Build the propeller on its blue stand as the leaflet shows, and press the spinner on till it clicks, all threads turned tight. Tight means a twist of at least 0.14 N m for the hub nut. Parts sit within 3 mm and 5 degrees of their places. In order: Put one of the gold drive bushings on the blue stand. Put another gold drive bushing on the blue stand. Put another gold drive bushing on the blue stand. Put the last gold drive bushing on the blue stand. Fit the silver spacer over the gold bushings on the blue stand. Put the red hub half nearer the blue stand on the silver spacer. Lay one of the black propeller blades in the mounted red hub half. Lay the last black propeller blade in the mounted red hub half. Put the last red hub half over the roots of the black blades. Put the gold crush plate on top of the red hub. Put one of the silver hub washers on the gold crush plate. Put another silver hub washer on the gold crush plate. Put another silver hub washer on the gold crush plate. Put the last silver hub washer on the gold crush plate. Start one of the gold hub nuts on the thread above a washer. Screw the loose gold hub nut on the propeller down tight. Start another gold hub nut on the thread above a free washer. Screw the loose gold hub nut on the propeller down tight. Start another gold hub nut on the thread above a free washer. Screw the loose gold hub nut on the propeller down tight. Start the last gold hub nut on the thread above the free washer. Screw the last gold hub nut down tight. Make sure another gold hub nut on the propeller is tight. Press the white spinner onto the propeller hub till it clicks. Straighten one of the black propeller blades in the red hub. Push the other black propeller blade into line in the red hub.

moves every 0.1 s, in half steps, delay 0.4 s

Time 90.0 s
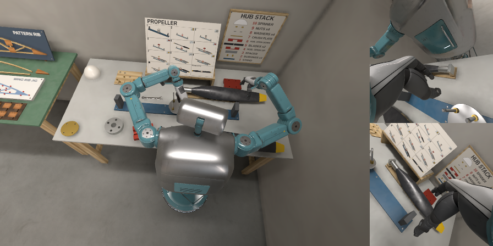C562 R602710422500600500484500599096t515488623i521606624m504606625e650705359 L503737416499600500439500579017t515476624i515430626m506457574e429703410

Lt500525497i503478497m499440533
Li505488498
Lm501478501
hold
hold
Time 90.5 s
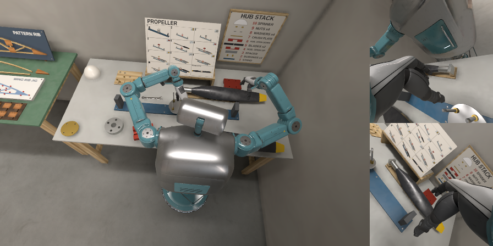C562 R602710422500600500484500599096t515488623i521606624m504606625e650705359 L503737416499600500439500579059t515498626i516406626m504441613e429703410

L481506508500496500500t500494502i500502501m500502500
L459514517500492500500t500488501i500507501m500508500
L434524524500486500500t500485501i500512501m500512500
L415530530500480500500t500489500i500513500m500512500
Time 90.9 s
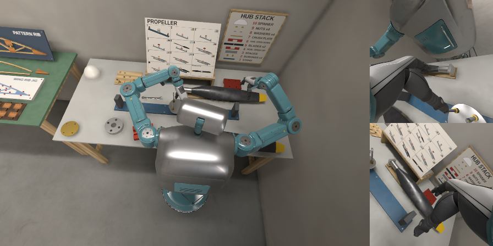C562 R602710422500600500484500599096t515488623i521606624m504606625e650705359 L503737416499600500439500579096t515512623i521394624m504396625e429703410

L399536531500472500500t500491500i500511500m500512500e421514445
L389540527500466500500t500495500i500504500m500505500e417512433
L383540521500460500500t500496500i500505500m500505500e419510424
L384542516500458500500t500497500i500502500m500501500e425510418
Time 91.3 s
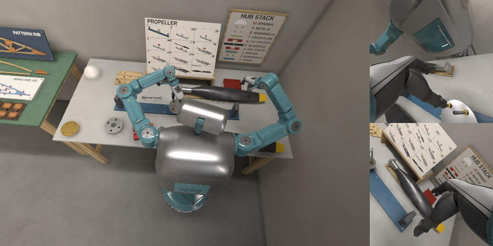C562 R602710422500600500484500599096t515488623i521606624m504606625e650705359 L495740419499600500435500576084t515501625i521402626m504402625e422705407

L384542510501454502500t500492500i500505500m500502500e431508410
L382542504501452502500t500499500i500501500e441504409
L382542498500452500500t500495500i500505500m500504500e449498407
L383544494500452500500t500504500i500499500m500501500
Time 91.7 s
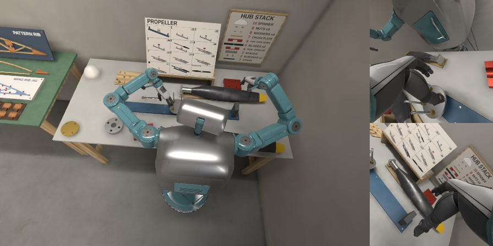C562 R602710422500600500484500599096t515488623i521606624m504606625e650705359 L472749425500600499418501557066t515493625i521412625m504412625e405708393

L384544489501452502500
L384542483501452502500
L386542476500454500500
L389544471500456500500
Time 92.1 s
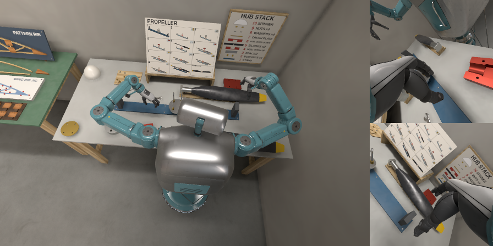C562 R602710422500600500484500599096t515488623i521606624m504606625e650705359 L447758426501600499403501525058t515488625i521416625m505414625e392709373

L389544465501460502500
L392542460501464502500
L401538457501470502500
L414534457500476500500
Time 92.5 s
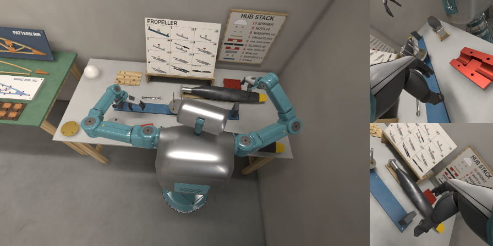C562 R602710422500600500484500599096t515488623i521606624m504606625e650705359 L425766423500600500400500494062t515491625i521415625m505415625e386707355

L437526463500484500500
L458518473501490502500e500504479
L479508485e500506487
L494502495
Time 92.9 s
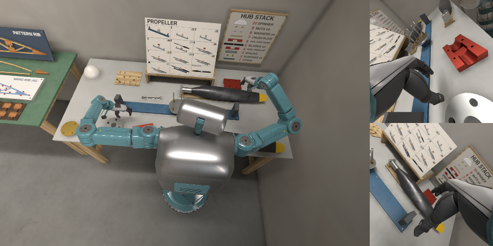C562 R602710422500600500484500599096t515488623i521606624m504606625e650705359 L399776413500600500407500463062t515492625i521415625m505415625e385703343

hold
hold
L498520501
L496540501
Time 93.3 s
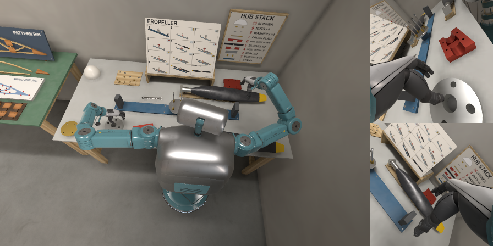C562 R602710422500600500484500599096t515488623i521606624m504606625e650705359 L388780407500600500411500455062t515492625i521415625m505415625e385703338

L498552499
L500552500
L498542501
L500528500
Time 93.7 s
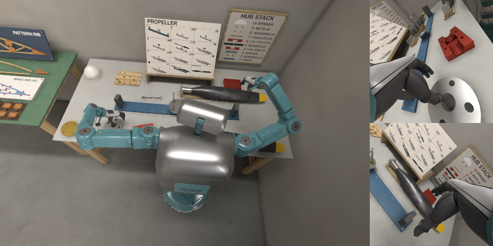C562 R602710422500600500484500599096t515488623i521606624m504606625e650705359 L388782407500600500411500455062t515492625i521415625m505415625e385704339

L500514500
hold
hold
Lt500498500i500502500m500503500
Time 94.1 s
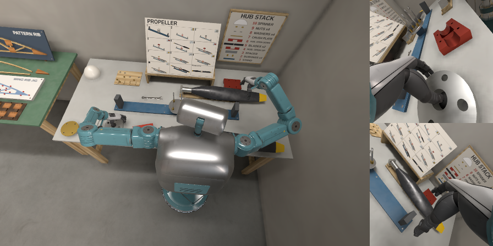C562 R602710422500600500484500599096t515488623i521606624m504606625e650705359 L388793407500600500411500455062t515492625i521415625m505415625e385706344

Lt500496500i500505500m500505500
hold
Lt500496500i500505500m500505500
Lt500496500i500505500m500505500
Lt500496500i500505500m500505500
Lt500496500i500505500m500505500
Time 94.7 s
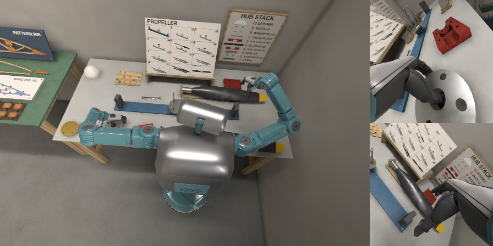C562 R602710422500600500484500599096t515488623i521606624m504606625e650705359 L388794407500600500411500455058t515490625i521417625m505417625e385707345

Lt500496500i500502500m500505500
Lt500496500i500500499m499500500
Lt500495500i500499500
Lt500499500i500501500m500502500
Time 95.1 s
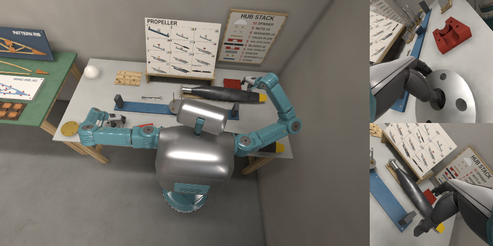C562 R602710422500600500484500599096t515488623i521606624m504606625e650705359 L388794407500600500411500455048t515486625i521423626m505423625e385707345

Lt501487498i500511499m500508498
Lt502474493i499520496m501513497
Lt503465488i499525493m500515495
hold
Lt503465488i499525493m500516495
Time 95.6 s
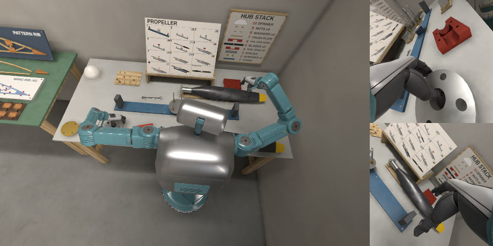C562 R602710422500600500484500599096t515488623i521606624m504606625e650705359 L388794407500600500411500455042t515481625i521424625m504424626e385707345

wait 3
L500480500
L501460502
L509448508
L522444516500502500500
L545434532498506501500t502463487m501513496
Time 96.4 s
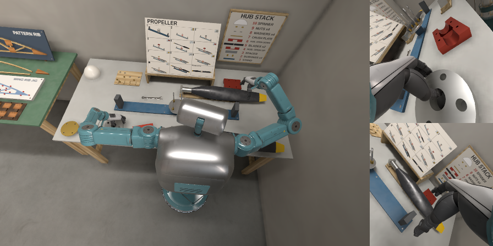C562 R602710422500600500484500599096t515488623i521606624m504606625e650705359 L388794407500600500410500456039t515480624i520426625m503426625e385707345

L564432547499508502500
L584436556499510502500
L595440559498512501500
L599442558501514502500
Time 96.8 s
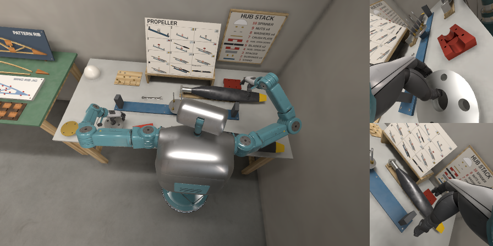C562 R602710422500600500484500599096t515488623i521606624m504606625e650705359 L391784410501600500410501456039t516481625i520427625m503427625e385705342

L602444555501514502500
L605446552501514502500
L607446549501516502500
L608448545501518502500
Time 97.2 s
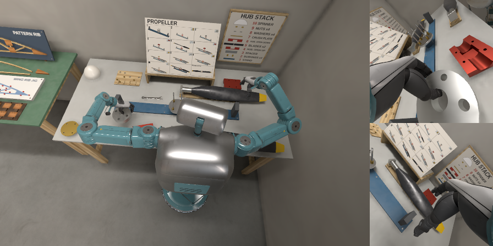C562 R602710423500600500484500599096t515488623i521606624m504606625e650705359 L409771422501600500407501464039t516481625i520427625m503427625e385705347

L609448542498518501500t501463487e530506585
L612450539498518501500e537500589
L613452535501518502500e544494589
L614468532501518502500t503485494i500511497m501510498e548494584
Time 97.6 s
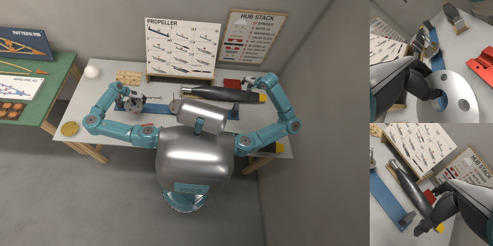C562 R602710423500600500484500599096t515488623i521606624m504606625e650705359 L432761433500600500403501475039t516481625i520427625m503427625e387708360

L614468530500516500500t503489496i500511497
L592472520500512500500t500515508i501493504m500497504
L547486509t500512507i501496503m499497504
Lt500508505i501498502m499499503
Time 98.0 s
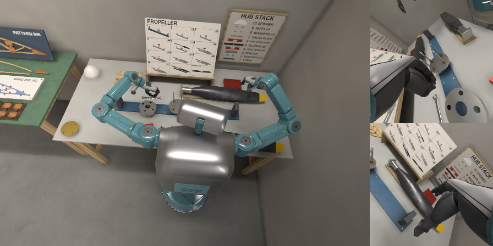C562 R602710422500600500484500599096t515488623i521606624m504606625e650705359 L456750441500600500401500488000t515452616i520444621m504440621e395708379

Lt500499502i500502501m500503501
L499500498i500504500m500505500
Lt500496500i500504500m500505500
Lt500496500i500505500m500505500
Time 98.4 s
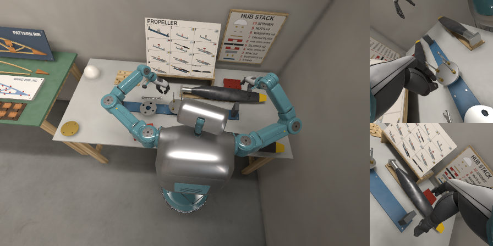C562 R602710422500600500484500599096t515488623i521606624m504606625e650705359 L471746445499600500400499495007t515462623i521440625m504440625e404707392

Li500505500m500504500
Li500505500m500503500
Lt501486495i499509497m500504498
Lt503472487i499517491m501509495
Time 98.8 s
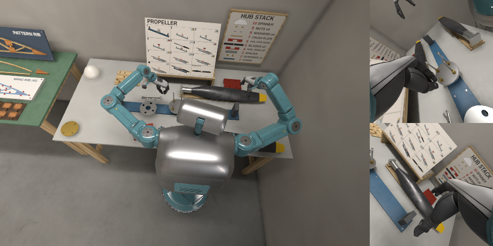C562 R602710422500600500484500599096t515488623i521606624m504606625e650705359 L471746445500600500400500495000t515459624i521444625m504446625e404707392

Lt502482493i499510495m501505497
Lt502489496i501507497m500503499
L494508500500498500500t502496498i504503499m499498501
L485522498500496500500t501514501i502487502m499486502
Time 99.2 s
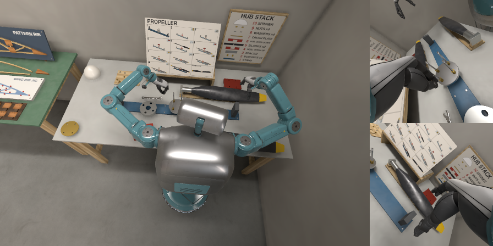C562 R602710422500600500484500599096t515488623i521606624m504606625e650705359 L471746445500600500400500495000t515456624i520448626m504450625e404707392

L472542496500492500500t500530501i501475502m499466503
L459560496500488500500t500535501i501472501m500473501
L450574494500482500500t500526499i500478498m501485498
L444584494500478500500i500489498m501491498
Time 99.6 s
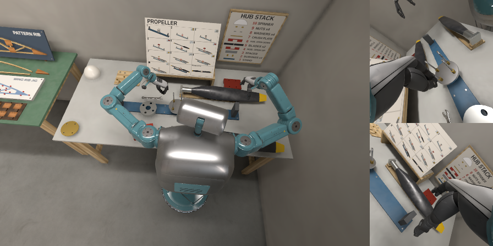C562 R602710422500600500484500599096t515488623i521606624m504606625e650705359 L470747445500600500400500494000t514456624i521446625m504449625e404708392

L444582494500478500500t500505499m500494499
L448574495502480499500
L459560496502486499500t500500501
L472544496500492500500
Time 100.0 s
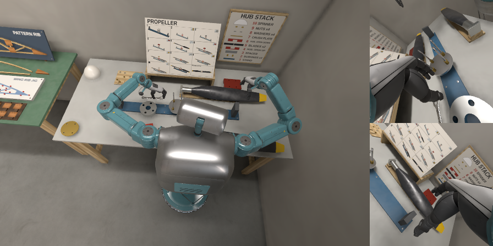C562 R602710422500600500484500599096t515488623i521606624m504606625e650705359 L461761444500600499401500484056t515490625i522417626m504420626e399711385

L483524499
L494508500501498502500
hold
L502500499500500500500
